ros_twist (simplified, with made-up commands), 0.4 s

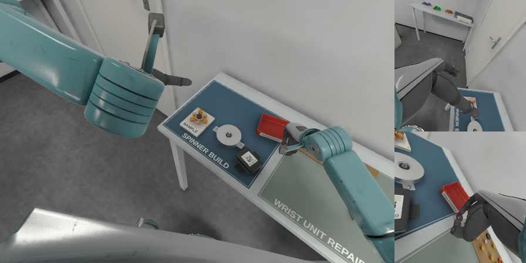R 489 -227 44, 0 -1 -100, 100 4 0, 8, tips 18 30 107, 18 62 108, 6 45 64. L 420 143 336, 72 -36 -59, -23 -93 29, 96, tips 15 12 123, 21 -106 124, 4 -106 125. Base. Camera 114 12 626, 54 10 -83, 18 -98 0

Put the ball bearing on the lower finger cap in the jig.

right_twist: {linear: {x: 0.025, y: 0.150, z: -0.001}, angular: {x: 0.01, y: -0.01, z: 0.12}}
right_gripper: {position: 0.000}
right_thumb: {thumb_x: 0.000, thumb_y: 0.000, thumb_z: 0.000}
right_index: {index_x: 0.000, index_y: 0.000, index_z: 0.000}
right_middle: {middle_x: 0.000, middle_y: 0.000, middle_z: 0.000}
left_twist: {linear: {x: 0.000, y: 0.000, z: 0.000}, angular: {x: 0.00, y: 0.00, z: 0.00}}
left_gripper: {position: 0.096}
left_thumb: {thumb_x: 0.000, thumb_y: 0.000, thumb_z: 0.000}
left_index: {index_x: 0.000, index_y: 0.000, index_z: 0.000}
left_middle: {middle_x: 0.000, middle_y: 0.000, middle_z: 0.000}
cmd_vel: {linear: {x: 0.000, y: 0.000}, angular: {z: 0.000}}
